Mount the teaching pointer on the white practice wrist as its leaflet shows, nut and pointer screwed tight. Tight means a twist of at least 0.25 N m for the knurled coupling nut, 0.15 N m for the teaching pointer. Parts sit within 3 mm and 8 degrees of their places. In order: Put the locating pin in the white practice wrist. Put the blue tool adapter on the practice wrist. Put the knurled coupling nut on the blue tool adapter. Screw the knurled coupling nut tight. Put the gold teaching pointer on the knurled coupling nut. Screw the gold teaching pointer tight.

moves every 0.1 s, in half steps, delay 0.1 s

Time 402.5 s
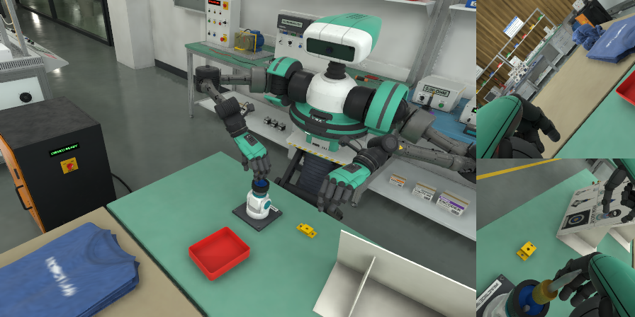C533 R518641449501600501580500440047t515517624i521581626m504577625r487577621l472579609e474598541 L565630398475591468580539546019t515477624i515429625m506457574r490460566l478460559e680613431

R542500511i500499500m500501500
R543500527
hold
hold
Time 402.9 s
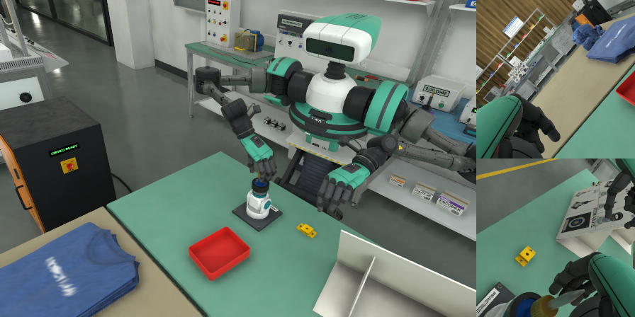C533 R524642449500600500580500439045t515517624i521576625m504577625r488577621l472579609e474598539 L565630398475591468580539546019t515477624i515429625m506457574r490460566l478460559e680613431

hold
R500500500
Rt500505500i500495500m500495500r500495500l500494500
hold
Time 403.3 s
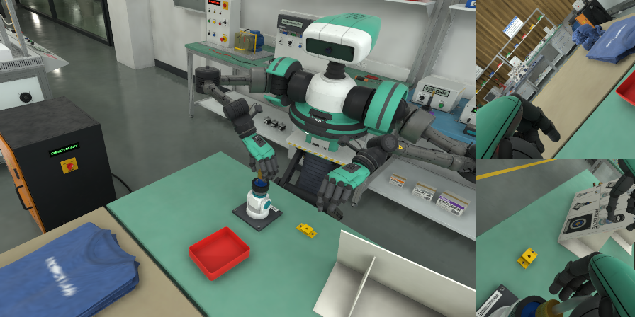C533 R525642450500600501580500439045t515517624i521576625m504577625r488577621l472579609e474599540 L565630398475591468580539546019t515477624i515429625m506457574r490460566l478460559e680613431

Ri500495500m500495500r500495500l500494500
Rt500504500i500495500m500495500r500496500l500494500
Ri500495500m500495500r500496500l500495500
Rt500504500i500495500m500495500r500496500l500495500
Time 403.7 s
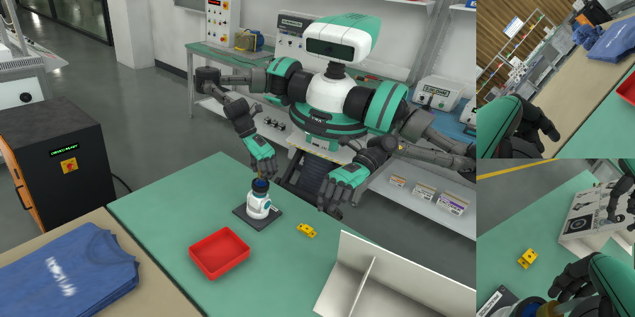C533 R525642450500600500580500439032t515523624i521569625m504569625r488571621l472570609e474599540 L565630398475591468580539546019t515477624i515429625m506457574r490460566l478460559e680613431

Rt500504500i500495500m500495500r500496500l500495500
Rt500504500i500495500m500495500r500496500l500495500
Rt500504500i500495500m500495500r500496500l500495500
Rt500504500i501500500m500495500r500496500l500495500
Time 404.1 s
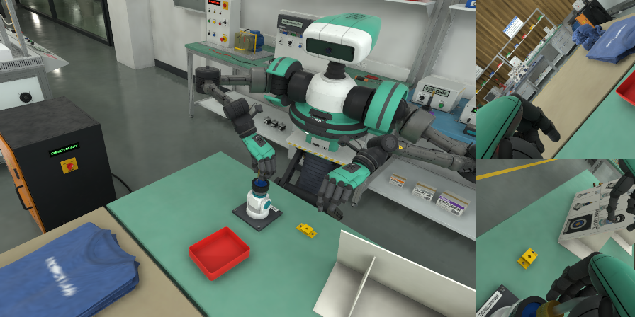C533 R525642450500600500580500439023t515527624i521564626m504564625r488566621l472565609e474599540 L565630398475591468580539546019t515477624i515429625m506457574r490460566l478460559e680613431

Rt500501500i500498500m500499500r500495500l500496500
Rt501513496i500492497m500497498r500493500
Rt502523492i499486495m500495497
Rt502524491i499486495m500494497
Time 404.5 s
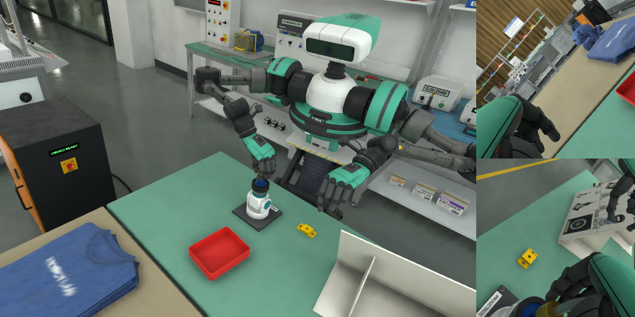C533 R525642450500600500580500439019t515528624i521563626m504562625r488560621l472560609e474598540 L565630398475591468580539546019t515477624i515429625m506457574r490460566l478460559e680613431

R500498500500506500500t502523492i499485495m500493497l500499500
R502498498500514500500
R502500498500524500500e498486513
R500500498500534500500t503524491i499485495m501493497
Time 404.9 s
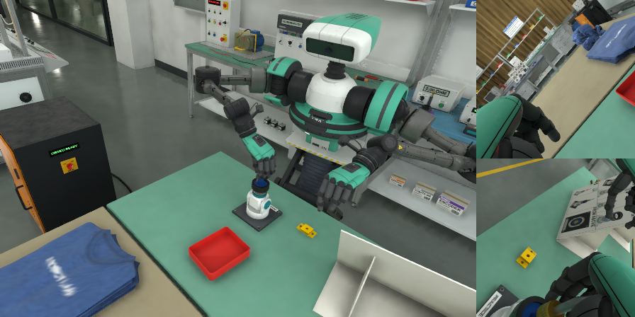C533 R525642450501600501575500434017t515530624i522562625m503561625r488557621l472559609e474597541 L565630398475591468580539546019t515477624i515429625m506457574r490460566l478460559e680613431

R500500498500538500500t503528489i499483494m501492497
R500500498500538502500t504531487i498481493m501491496
R500500498500540502500t504532486
R500500498498540500500
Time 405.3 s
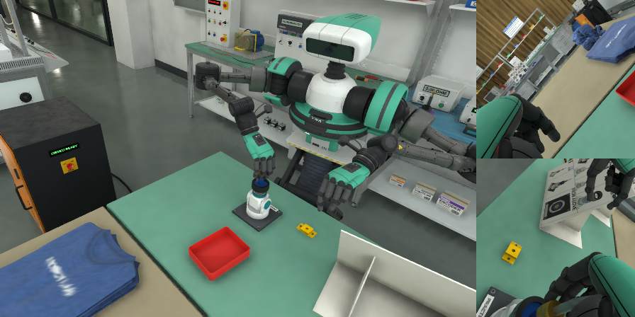C533 R525642450501600501559500419016t515530624i522562625m504561625r488557621l472559609e473595544 L565630398475591468580539546019t515477624i515429625m506457574r490460566l478460559e680613431

R499500496498540500500
R499500496500538502500
R499500496500538502500e502482498
R497500496500540500500
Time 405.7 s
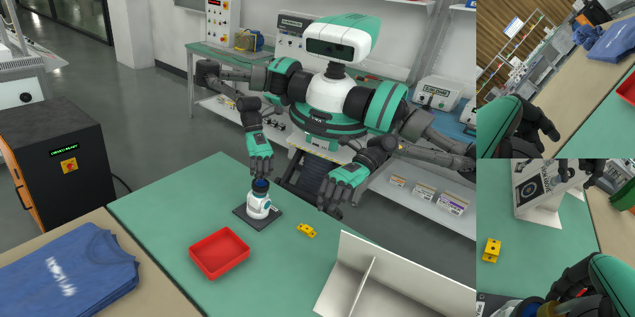C533 R525642450501600500534500406016t515531624i521562625m504561625r488557621l472559609e473593545 L565630398475591468580539546019t515477624i515429625m506457574r490460566l478460559e680613431

R497500496500540500500
R497500496500540502500
R497500494500532502500
hold
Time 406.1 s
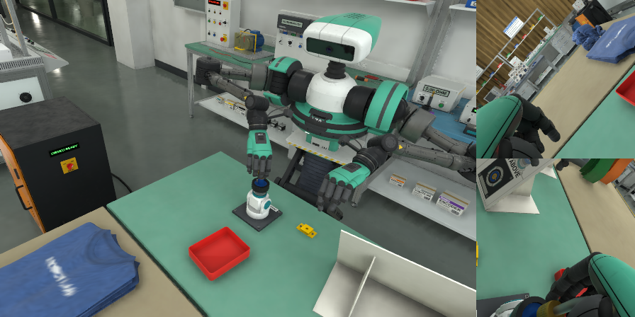C533 R525642450501600500506499400016t515531624i521562625m504561625r488557621l472559609e474591544 L565630398475591468580539546019t515477624i515429625m506457574r490460566l478460559e680613431

hold
hold
R495500497502516502500
R495500497502532502500
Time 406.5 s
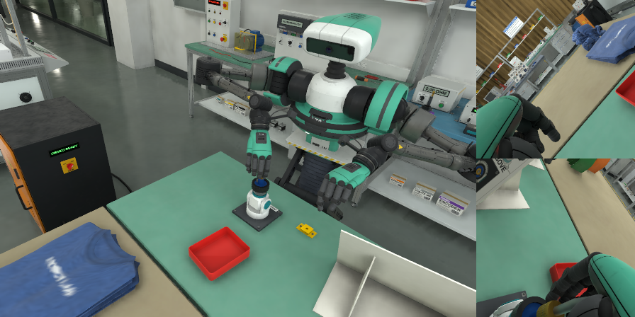C533 R525642450501600500499500400016t515530624i521562625m504561625r488557621l472559609e474591542 L565630398475591468580539546019t515477624i515429625m506457574r490460566l478460559e680613431

R495500497500538502500 L500500498
R495500497500540502500e505490473
R495500497500540502500
R495500497500540502500
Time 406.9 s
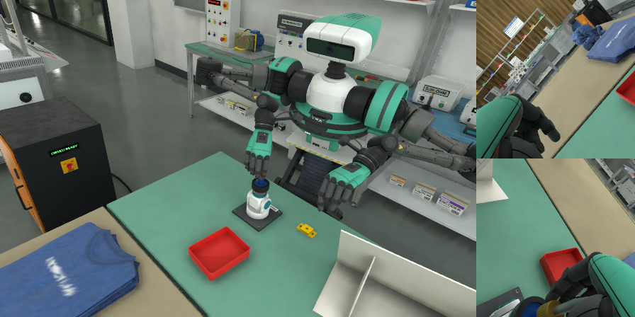C533 R525642450501600500475500403016t515530624i521562625m504561625r488557621l472559609e475589539 L565630398474591468580539546019t515477624i515429625m506457574r490460566l478460559e680613431

R493500497500540502500
R493500497502536500500e513488467
R493500497502524500500
hold
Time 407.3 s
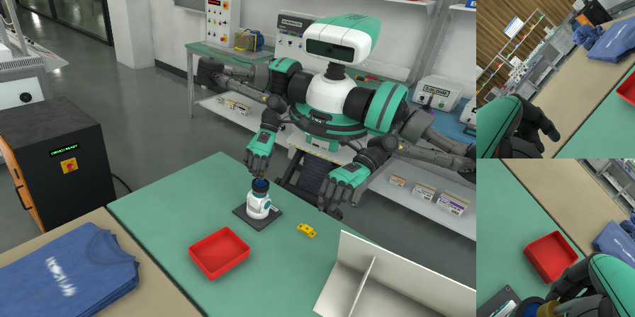C533 R525642450501600500450500413016t516530624i521562625m504561625r488557621l472559609e477588532 L565630398475591468580539546019t515477624i515429625m506457574r490460566l478460559e680613431

hold
hold
R493500497500516502500t502532486i499480492m501491497
R493500497500532502500
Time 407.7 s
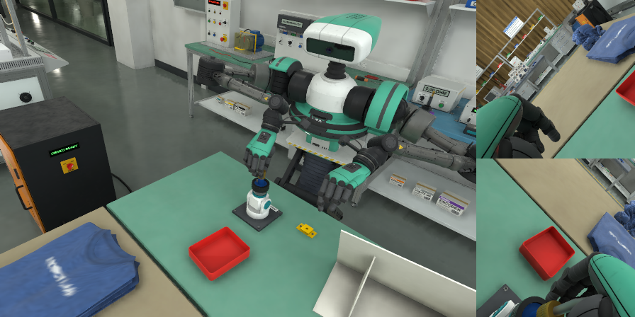C533 R525642450501600500446500416016t516530624i521562625m504561625r488557621l472559609e477587530 L565630398474591468580539546019t515477624i515429625m506457574r490460566l478460559e680613431

R493500497502540502500
R493500497502540502500
R494500499502540502500
R492500499500540502500e517492467
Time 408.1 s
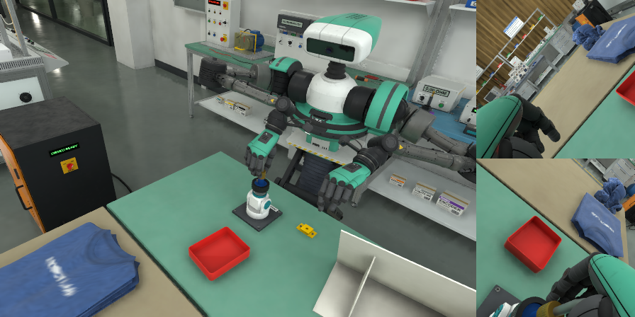C533 R525642449501600500428500431017t515530624i520562625m504561625r488557621l472559609e480586525 L565630398475591468580539546019t515477624i515429625m506457574r490460566l478460559e680613431

R492500499500540502500e519494466
R492500499502538502500e517498469
R494500499502524500500e513496480
hold
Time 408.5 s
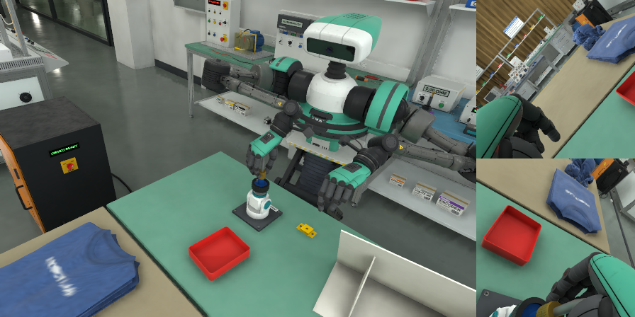C533 R525642449500600500412500453017t514529624i519562625m504560625r488557621l472559609e483586518 L565630398474591468580539546019t515477624i515429625m506457574r490460566l478460559e680613431

hold
hold
R498500500500500500500
hold
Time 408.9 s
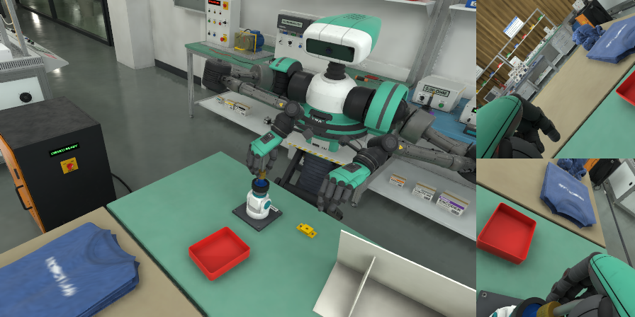C533 R525642449501600500410500456017t514529624i519561625m504561625r488557621l472559609e484585517 L565630398474591468580539546019t515477624i515429625m506457574r490460566l478460559e680613431

hold
hold
R500500500500500500500
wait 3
Rt504532487i500482493
R496500501t502516495i501491497m500496498
R494500499502500500500t500499500i499500500m500499500
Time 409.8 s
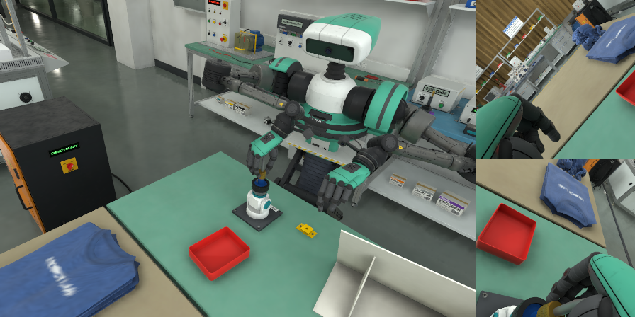C533 R525642449501600499410500456017t514530624i520562625m504561625r488557621l472559609e484585517 L565630398475591468580539546019t515477624i515429625m506457574r490460566l478460559e680613431

R492500499502502502500i499501500m500501500r500501500l500501500
Rt500499500i499502500m500502500r500502500l500502500
Rt500500499i500503500m500503500r500503500l500503500
Rt499500499i500504500m500504500r500504500l500504500
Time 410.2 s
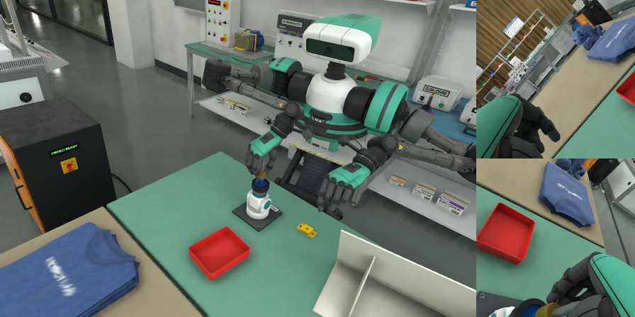C533 R524642449500600500410500457022t514525624i519563625m504562625r488558621l472560609e484585517 L565630398475591468580539546019t515477624i515429625m506457574r490460566l478460559e680613431

Rt500495499i501509500m500509500r500512500l501510500
Rt500490500i501512500m500513500r500512500l498517500
Rt501490500i501509500r500510500l500515500
Rt501496501i501505500r500509500
